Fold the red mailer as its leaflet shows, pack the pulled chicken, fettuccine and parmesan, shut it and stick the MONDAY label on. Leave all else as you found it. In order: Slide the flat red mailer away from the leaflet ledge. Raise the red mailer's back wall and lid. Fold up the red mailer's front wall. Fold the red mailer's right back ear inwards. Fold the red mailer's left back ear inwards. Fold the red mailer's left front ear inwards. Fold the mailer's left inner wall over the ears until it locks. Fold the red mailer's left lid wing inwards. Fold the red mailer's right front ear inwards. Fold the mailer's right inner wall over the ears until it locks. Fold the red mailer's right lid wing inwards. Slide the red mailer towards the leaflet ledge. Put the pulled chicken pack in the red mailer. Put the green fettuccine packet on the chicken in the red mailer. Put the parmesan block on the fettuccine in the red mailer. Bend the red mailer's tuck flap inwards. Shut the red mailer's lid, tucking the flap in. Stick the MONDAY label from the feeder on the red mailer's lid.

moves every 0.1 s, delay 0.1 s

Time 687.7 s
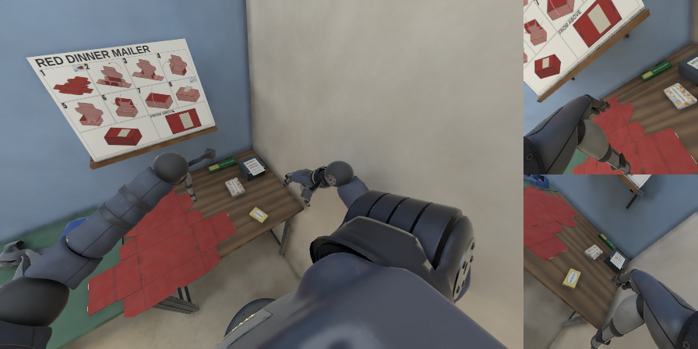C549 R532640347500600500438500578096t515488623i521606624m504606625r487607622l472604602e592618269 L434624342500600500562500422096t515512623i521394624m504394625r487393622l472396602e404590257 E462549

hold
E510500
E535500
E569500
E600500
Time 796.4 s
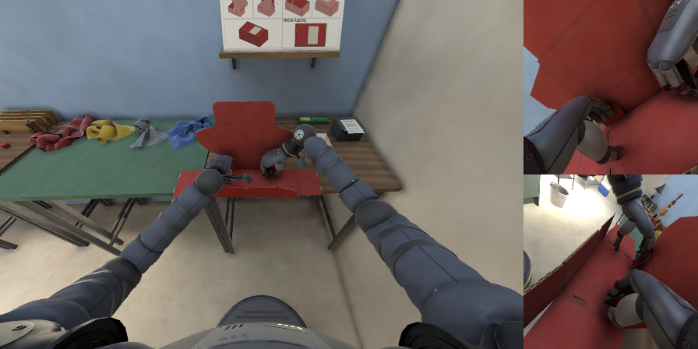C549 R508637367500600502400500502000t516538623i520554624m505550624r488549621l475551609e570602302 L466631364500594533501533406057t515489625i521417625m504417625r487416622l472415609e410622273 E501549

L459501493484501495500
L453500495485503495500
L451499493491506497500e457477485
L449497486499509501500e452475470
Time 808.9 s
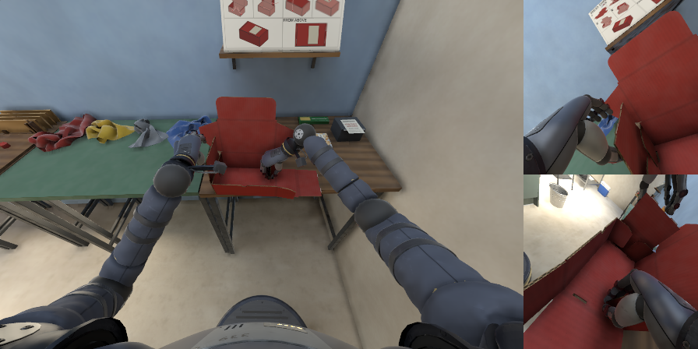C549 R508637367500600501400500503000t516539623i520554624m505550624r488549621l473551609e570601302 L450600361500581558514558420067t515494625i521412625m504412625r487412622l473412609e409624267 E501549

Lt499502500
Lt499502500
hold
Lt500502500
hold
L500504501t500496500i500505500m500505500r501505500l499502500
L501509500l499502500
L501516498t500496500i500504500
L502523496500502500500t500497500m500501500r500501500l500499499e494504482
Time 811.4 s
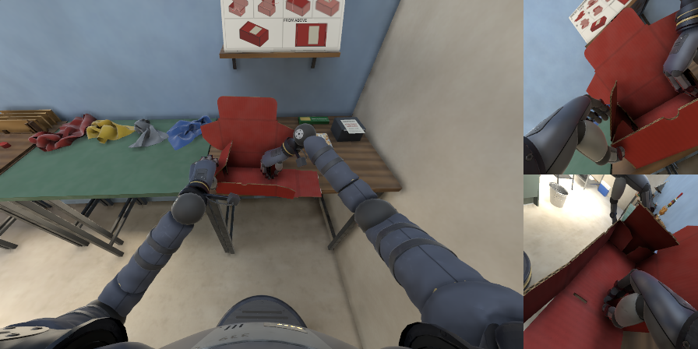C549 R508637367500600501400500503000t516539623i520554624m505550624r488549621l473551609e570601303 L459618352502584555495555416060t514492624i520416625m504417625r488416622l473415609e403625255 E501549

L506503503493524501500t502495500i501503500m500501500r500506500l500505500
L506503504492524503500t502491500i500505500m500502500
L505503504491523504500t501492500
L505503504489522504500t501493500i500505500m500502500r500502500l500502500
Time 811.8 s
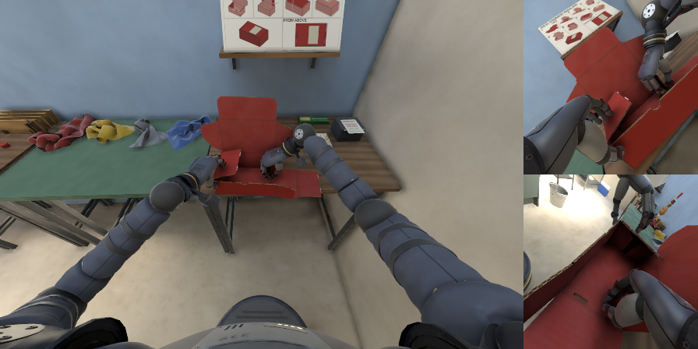C549 R508637367500600501400500503000t516539623i520554624m505550624r488549621l473551609e570601302 L462618352516589542464545418055t515488624i521417625m504419625r488422622l473419609e388611262 E501549

L505503503488520506500i500504500m500502500r500502500l500503500
L505504504486518508500t500497500r500502500
L504505503486514508500t500498500r500502500
L503505503489510507500m500502500r500502500l500502500
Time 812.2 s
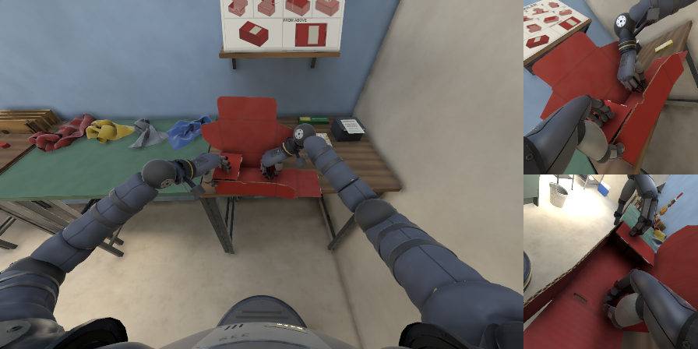C549 R508637367500600501400500503000t516539623i520554624m505550624r488549621l473551609e570601302 L464620352516596521439526425050t515486625i521421625m504420625r488424622l473422609e384600274 E501549

L502504502492505506500r500502500
Lr500502500
Li500501500m500501500l500501500
Lr500502500
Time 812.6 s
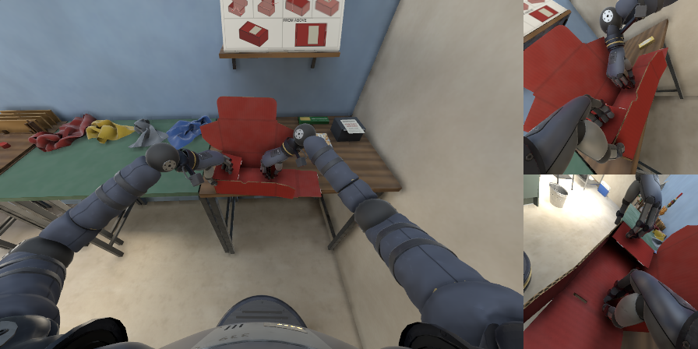C549 R508637367500600501400500503000t516539623i520554624m505550624r488549621l473551609e570601302 L464620352510599513433516428049t516486625i521421625m504422625r487425622l473424609e385598278 E501549

Lt499499500
hold
hold
L497505501499503499500t500492499i500503500m500502500
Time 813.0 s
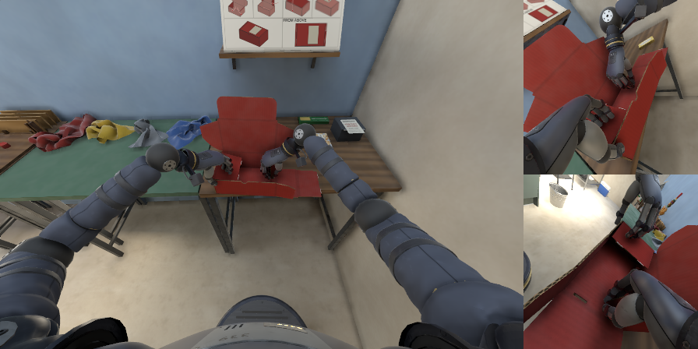C549 R508637367500600501400500503000t516539623i520554624m505550624r488549621l473551609e570601302 L464620352510599513432516428049t515486625i521422625m504422625r487425622l473425609e385598278 E501549

L494505500500507499500t501482497i500509499m500505499
L488505500501511498500t501479496i500510499m500505499
L485504501501515497500t500480496i500510499m500508499r500505500l500503500
L485504507501519497500t499486497i500507499m500508499r500508500l500505500
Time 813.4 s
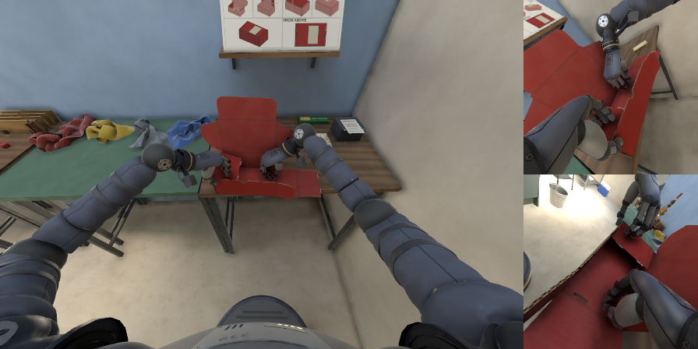C549 R508637367500600501400500503000t516539623i520554624m505550624r488549621l473551609e570601303 L461620351514598513424519438029t519472623i521431624m504425625r487423622l473425609e382596275 E501549

L487504514501521497500t497494499i500503500r500510500l500506500
L491505519501522497500t496500500i500500501m500506500r500510499l500506500
L496506522500523498500t495504501i500497501m500503500r501503499
L501507523499524500500t494505501r501503499
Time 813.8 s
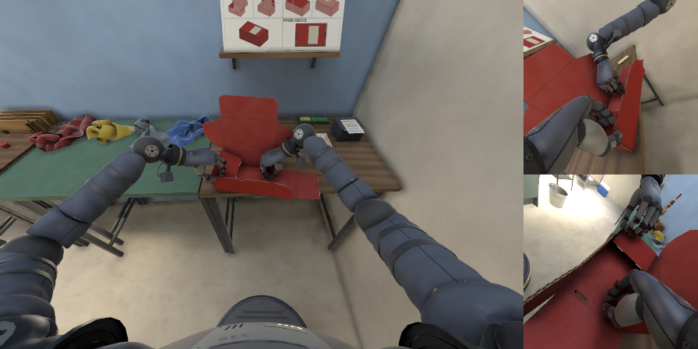C549 R508637367500600501400500503000t517539623i520555624m505550624r488549621l473551609e570602303 L458620356522597510410524465018t522467622i521435625m504432624r487430622l473432609e386596281 E501549

L506508523499523501500t494506501i500497500
L508510520499519505500t495505501i500497500m500499501
L508512515499513509500t495503501
L507515509499507512500
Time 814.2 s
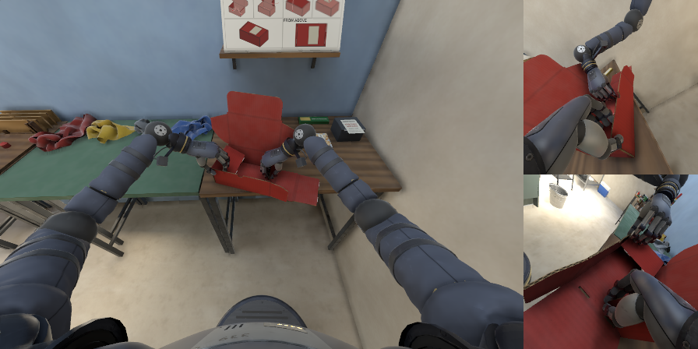C549 R508637367500600501400500503000t516540623i520553624m505550624r488549621l473551609e570601303 L460622363521598502402521494028t520475624i521431625m504431624r488431622l473433609e397593295 E501549

L505518506499502514500t495501500
L504520505499500514500
L503519504499499512500t495503500i500496501m500495500r500494500l500490500
L502519503499500509500
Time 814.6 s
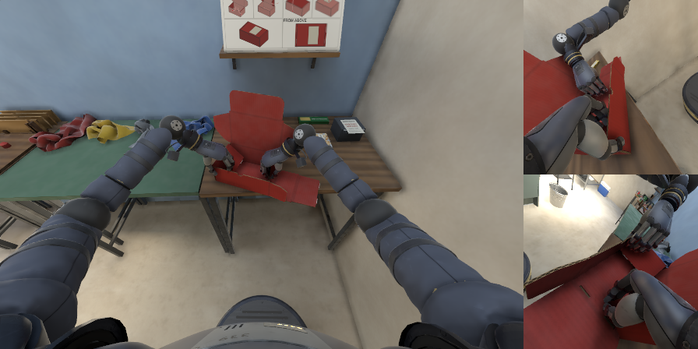C549 R508637367500600501400500503000t516540623i520553624m505550624r488549621l473551609e570601303 L461627364502600501400502497032t520478624i521430625m504430625r488430622l473433609e400592298 E501549

L501518503499500506500
L500516504t495497500i500502500m500502500l500501500
L500514504500499502500t496499500i500499500m500499500l500499500
L500511503t496496499i500503499m500505500l500509500
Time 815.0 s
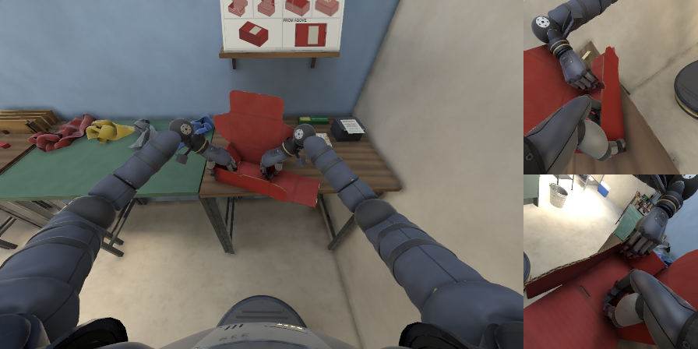C549 R508637367500600501400500503000t516540623i520553624m505550624r488549621l473551609e570601303 L461632364496600500400496497038t519481625i521428626m504427625r488424622l473425609e402592299 E501549

hold
Lt496496500i500502500
L500505503499500500500l500500499
Ll500501500
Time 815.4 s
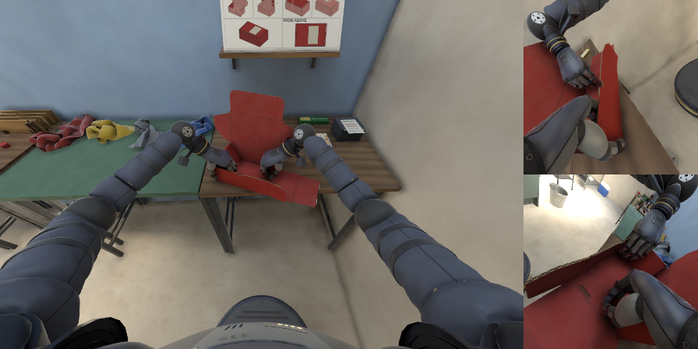C549 R508637367500600501400500503000t516540623i520553624m505550624r488549621l473551609e570601303 L461633364495600501400495497035t519480625i521430625m504430625r488425622l473431610e402593299 E501549

Lm500501500
L500504504t496501500i500496500m500497500r500497500l500497501
L498504504t496508500i500489500m500489500r500492500l498487501
L497503503t496512500i500486500m500489500r500489500l500483500
L495502503t496512500i500488500m500487500l501486499
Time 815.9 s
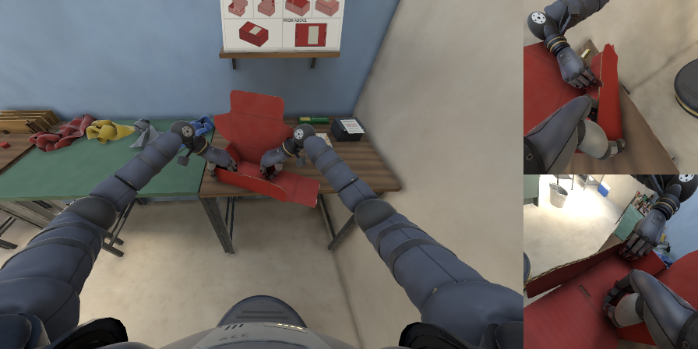C549 R508637367500600501400500503000t516540623i520553624m505550624r488549621l473551609e570601303 L460633364495600501400495497047t518484625i521422626m504422626r488419622l471422611e401592298 E501549

L494501503t497509499i500494500m500490500r500495500
L494500503t498506499m500492500r500499500
L494500502t499502500m500498500l500499500
L494500502t500499500m500502500
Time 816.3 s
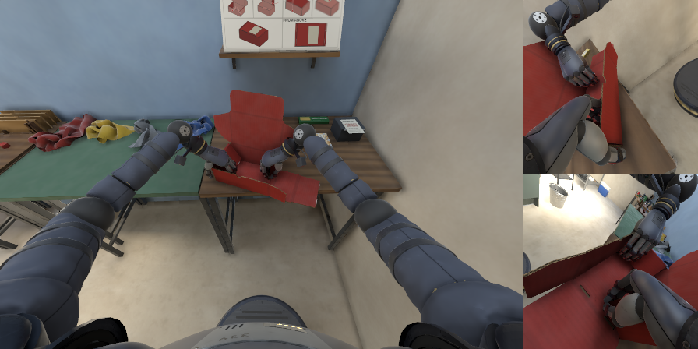C549 R508637367500600501400500503000t516540623i520553624m505550624r488549621l473551609e570601302 L458633364495600500400495497068t514495624i521413626m504410625r488411622l473411609e400592298 E501549

L495500504500503500500
L496501505500506500500t501498500m500502500r499503500
L498502507500509500500r499504500
L498503508499511501500
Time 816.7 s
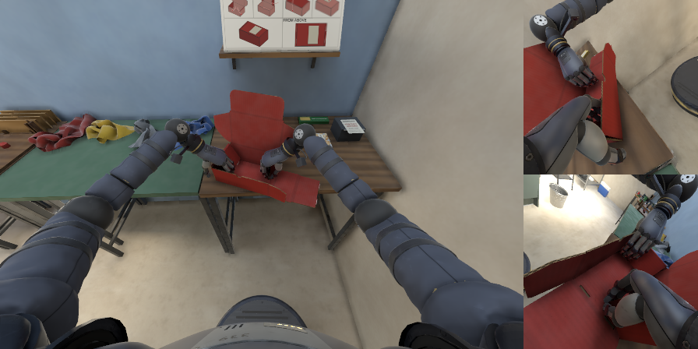C549 R508637367500600501400500503000t516540623i520553624m505550624r488549621l473551609e570601302 L456632365495600501400495503065t515494624i521413626m504412626r488411621l473412609e402591300 E501549

L498503509499512501500
L499503508500512500500r500503500
L499503507500509500500
L499502506500506500500
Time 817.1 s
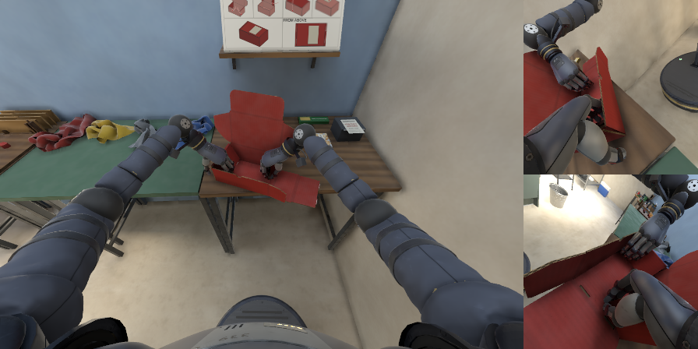C549 R508637367500600501400500503000t516540623i520553624m505550624r488549621l473551609e570601302 L456633367495600502402495520065t515493624i521413626m504413626r487414621l473412609e407589304 E501549

hold
Lm500501500r500501500
L500502502
Lr499500500
Lt500496500i500503500r500501500l499502500
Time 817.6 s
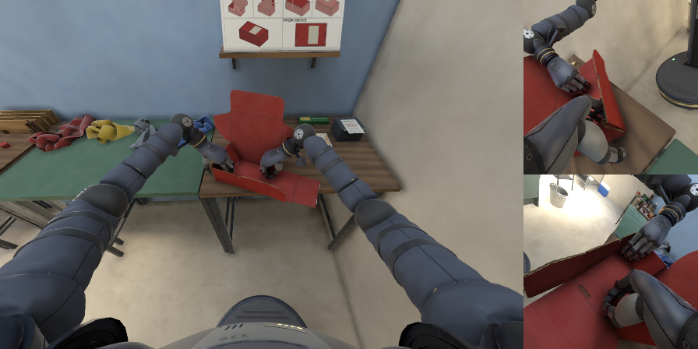C549 R508637367500600501400500503000t516540623i520553624m505550624r488549621l473551609e570601302 L456633368495600502403495524065t515493624i521413626m504413626r487414621l473412609e408588305 E501549

Li500504500m500500499l499502500
Lt500496500i500504500m500500499r500501500l500501499
L499502503499500500500t500496500i500499500m500499500
Lt500496500m500500501l499497498
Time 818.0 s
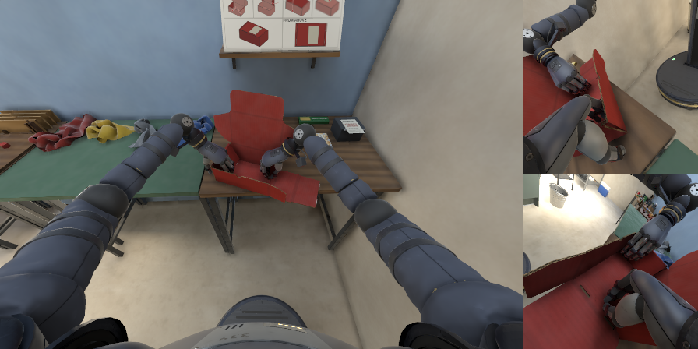C549 R508637367500600501400500503000t516540623i520553624m505550624r488549621l473551609e570601302 L455633368495600501403495524059t515488625i521415626m504413625r487414621l474417611e408588305 E501549

L500501504t500496500l499497498
L500502504499500500500t500496500l499492498
Lt500496500
L500502503t500496500
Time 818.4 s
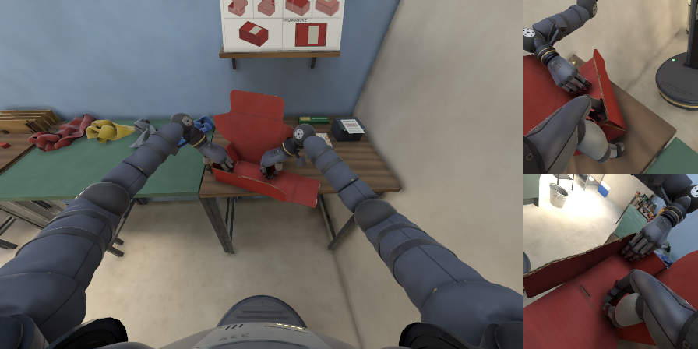C549 R508637367500600501400500503000t516540623i520553624m505550624r488549621l473551609e570601302 L455633369495600501403495524055t515484625i521414626m504412626r487414621l473411609e409588305 E501549

L500501503499500500500
L500502504t500497500
Lt500497500
L500502503499500500500
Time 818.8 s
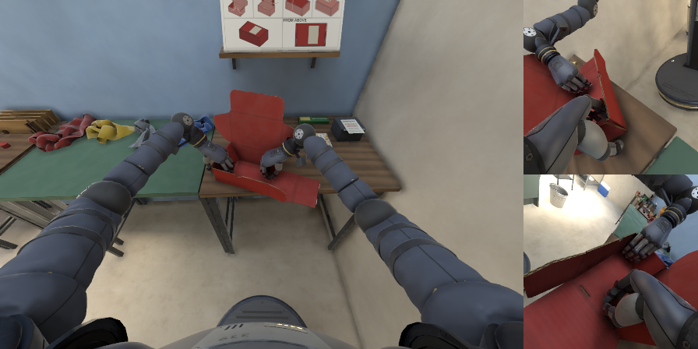C549 R508637367500600501400500503000t516540623i520553624m505550624r488549621l473551609e570601302 L455633369495600500403496524051t516480625i521414626m504412626r487414621l473409609e410588306 E501549

L499501503t499497500
L499502503499500500500
L499502504t500498500
Lt500497500
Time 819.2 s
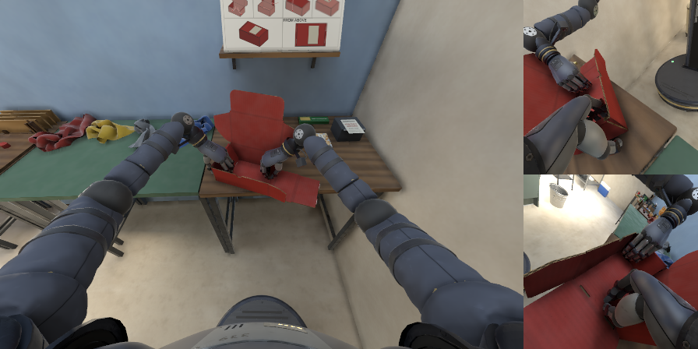C549 R508637367500600501400500503000t516540623i520553624m505550624r488549621l473551609e570601302 L455633370496600499403496525049t515477625i521414626m504412626r487414621l473409609e411587307 E501549

L500501504499500500500
Lt500498500
L500502503t500497500
hold
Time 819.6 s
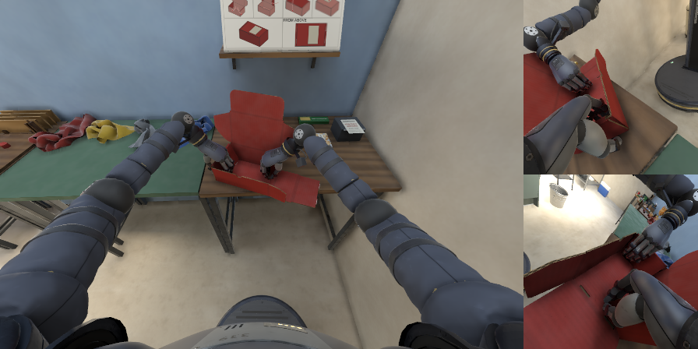C549 R508637367500600501400500503000t516540623i520553624m505550624r488549621l473551609e570601302 L455633370496600498403496525045t515473625i521414626m504412626r487414621l473409609e412587307 E501549

Lt500497500
Lt500497500
hold
Lt500497500
hold
Lt500498500
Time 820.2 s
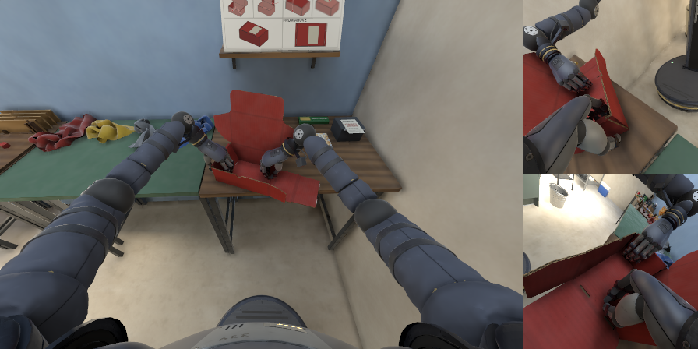C549 R508637367500600501400500503000t516540623i520553624m505550624r488549621l473551609e570601302 L455633370496600498403496525040t515468625i521414626m504412626r487414621l473409609e412587307 E501549

Lt500498500
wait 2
Lt500498500
hold
Lt499497500
Lt500495498i500503500m500502500
Lt502481492i500511499m500506499r500503500l500501500
Lt504470485i500518498m500510498r500505500l500502501
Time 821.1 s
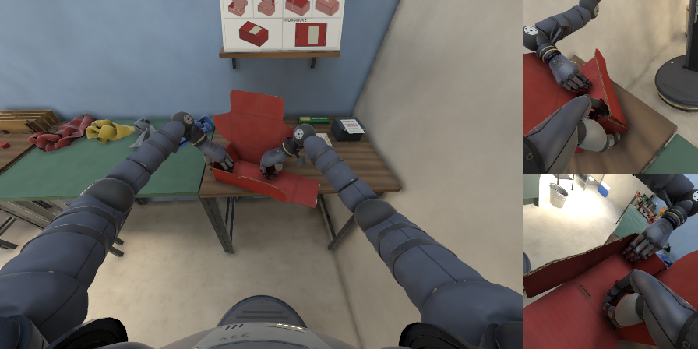C549 R508637367500600501400500503000t516540623i520553624m505550624r488549621l473551609e570601302 L455634370496600498403496525035t515465624i521416626m504413626r487414621l473409609e412587307 E501549

Lt504469484i500517498m500510498r500505500l500502501
Lt503471485i500515498m500508499r500505500l500502501
Lr500505500l500501500
Lt503472485i499515497m500506499r500505500
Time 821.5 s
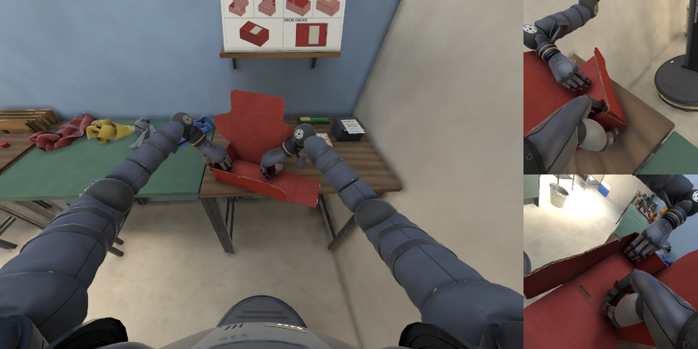C549 R509637367500600501400500502000t516540623i520553624m505550624r488549621l473551609e570601302 L454634370495600498403496524019t517457622i521425625m504422624r487420621l473412610e412587307 E501549

Lt502472485i499514497m500506499r500505499
Lr500505499l500501500
Lt502473486i500512497m500505499r500504500
L507499502t502473486i500511497r500503500
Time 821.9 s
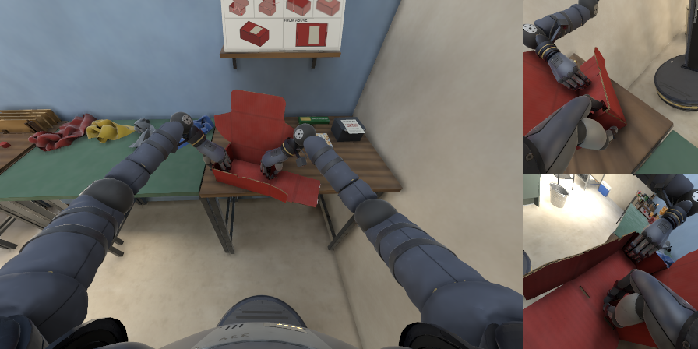C549 R509637367501600501400501502000t516540623i520552624m505550624r488549621l473551609e571601302 L454634370495600498403496524010t517454621i521430624m504427624r487426621l473413609e412587307 E501549

Lr500503500l500501500
Lt501474486i500510498m500503500r500504500
hold
Li500510497m500504499r500504500l500501500
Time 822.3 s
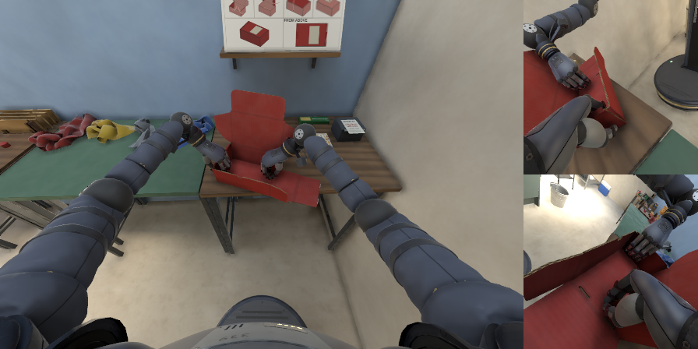C549 R509637367501600501400501502000t516540623i520552624m505550624r488549621l473551609e571601302 L453634370495600498403496524005t517451622i521433624m504430624r487429621l473415610e412587307 E501549

Lt501474485m500503499
Lr500502499
Lt500474485r500500499
Lr500501500l500501500
L508499500499499499500r501504499
L508499498499498499500t500474486i499509498
R501513499 L508500494500497499500r500502499
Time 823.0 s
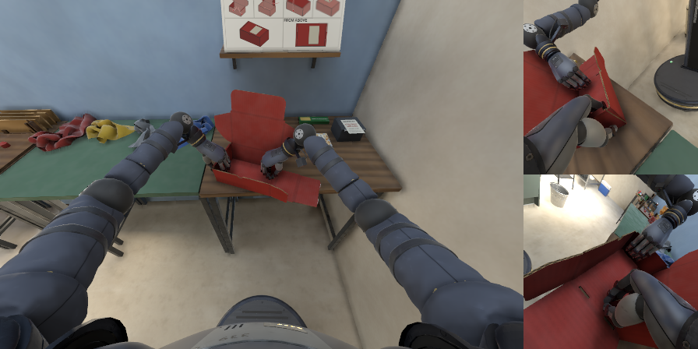C549 R509637367501600501400501502000t516540623i520552624m505550624r488549621l473551609e571601302 L454634370495600497403496523005t516452622i521433624m504430623r488430621l473416610e411587306 E501549

R501513498 L507500491500496499500r500502500e485504490
R500513498 L507500489500495499500t501474485r500503499e484505489
R499513497 L506500488500494499500
R499513497 L506500487500494499500
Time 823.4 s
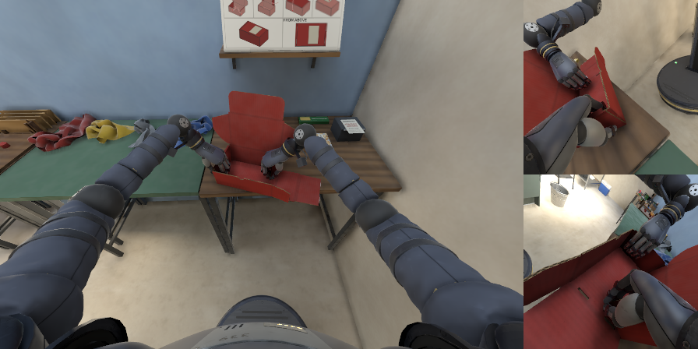C549 R509637366501600501400501502000t516540622i520551623m505550624r488549621l473551609e571602302 L454634365495600498401496515004t516451622i520433624m504430623r488429621l473416610e404589302 E501549

R499513497 L505500487500494500500i500509497m500503499
L505500488499494500500t501472485i500512496m500506498
R497513497 L504500488499494499500t501472486
L504500488500494499500
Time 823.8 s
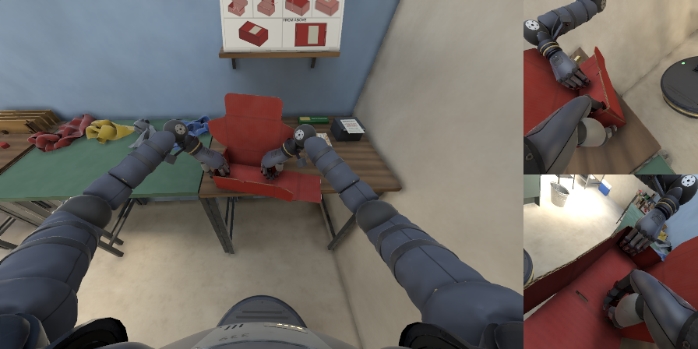C549 R509637366501600501400501502000t515540622i520551623m505550624r488549621l473551609e571602302 L454634360495600497400495507004t515451622i520433624m504430623r488429621l473416610e398592297 E501549

R498513497 L504500488500493499500
R499513497 L506500488500494499500
R500513497 L506500488500494499500
R499513497 L506500488500494499500
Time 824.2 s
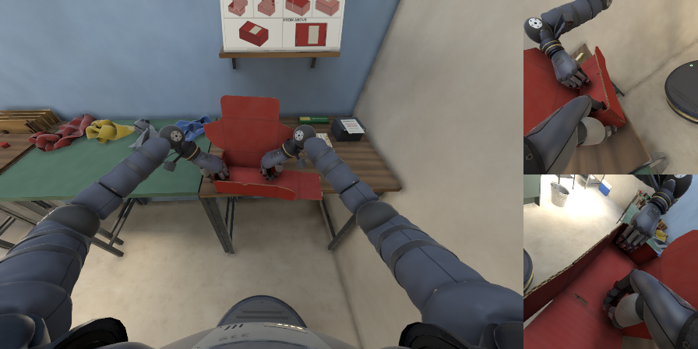C549 R509637365501600501400501502000t515540622i520551623m505550624r488549621l473551609e571602301 L455634355496600497400496498004t515451623i520433624m504430624r488429621l473416610e393593291 E501549

R499513497 L506500488499494499500
R499513497 L505500491499495499500
L505500494500497499500m501507498r500505499
L504500497
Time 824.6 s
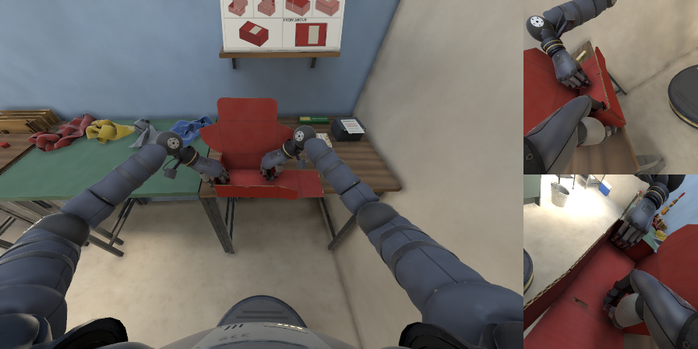C549 R508637364501600501400501502000t514540622i520551623m505551624r488549621l473551609e572603301 L455634350496600496401496490004t515451623i520433624m504430624r488429621l473416610e390594288 E501549

Li500512497
hold
hold
L504501503496500497500t501477488i500511497m500506498
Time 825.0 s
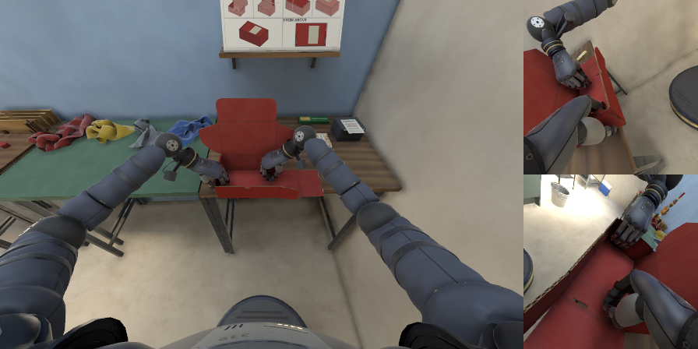C549 R508637364501600501400501502000t514540622i520551623m505551624r488549621l473551609e572603301 L456634349496600497401496490004t515451623i521432625m504430624r487429621l473416610e390594287 E501549

L505503504493500495500t500483491i500507498m500504498r501504499
L507505506489500492500t499486494i500505499m500503499r501503499
L508507507486500490500t499487494i500502499m500501499l500499500
L507511506490500493500t500487495i500499500m500499500r499500500
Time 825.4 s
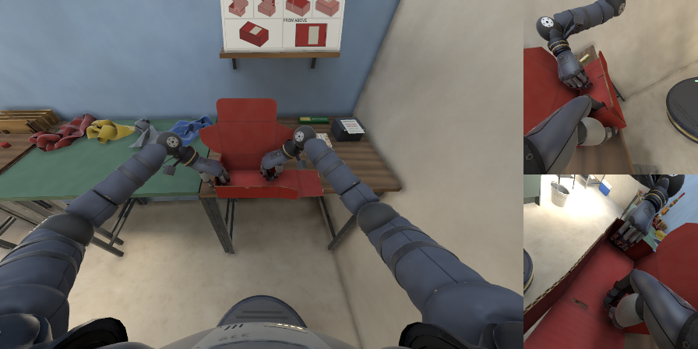C549 R509637365501600502400501502000t513540623i520551623m504551624r488549621l473551609e572603302 L457634350506598483401504490007t515456625i521435624m504432623r488431620l473416609e394595291 E501549

L505515505495500497500t502482493i500500499m500497502r499500501
L504517503t502482493i500499500
L504519502
L503521502t501482494r500501500
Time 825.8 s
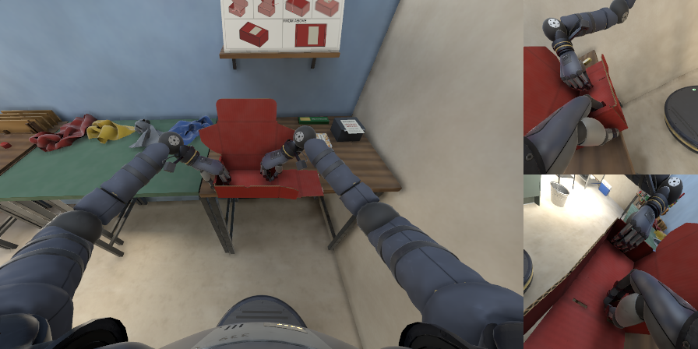C549 R508637365501600502400501502000t513540622i520551623m504551624r488549621l473551609e571603302 L457635351508598482401506492012t516459626i521434624m504429625r487431621l473415609e395596292 E501549

L503522501
L503523500t500482493
L502522500r500501500l500499500
L502522500i500499500
